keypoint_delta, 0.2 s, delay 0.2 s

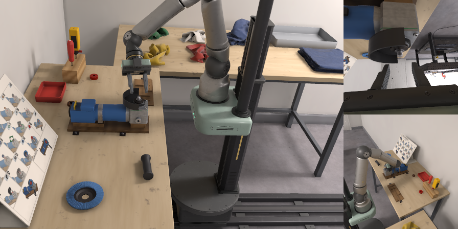R -71 680 1184, 20 59 -79, 97 1 25, 46. Camera 847, 5 55 83, 100 -8 0

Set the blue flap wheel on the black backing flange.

R493490457497505504498504502
